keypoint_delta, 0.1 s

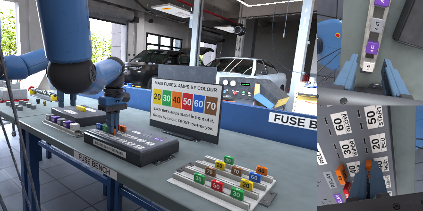R -155 245 835, 0 100 0, -65 0 -76, 8. L -383 192 1001, 0 100 1, 65 -1 76, 44. Base. Camera 1176, 1 18 98, 100 -5 0

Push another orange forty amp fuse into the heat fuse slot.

R500503500495501494505500506 L501501503500499499500499499 B500500500
